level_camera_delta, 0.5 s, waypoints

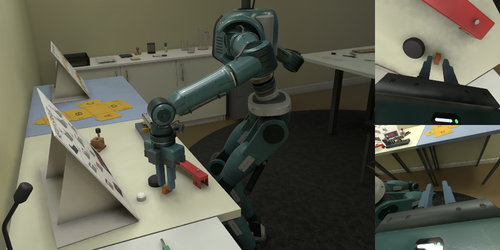R 243 399 1856, -76 47 -46, -52 0 86, 25. L -77 494 814, 0 100 0, 74 -1 -67, 27. Base. Camera 524, -1 37 93, 100 4 0

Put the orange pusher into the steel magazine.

L500510500 B500500500
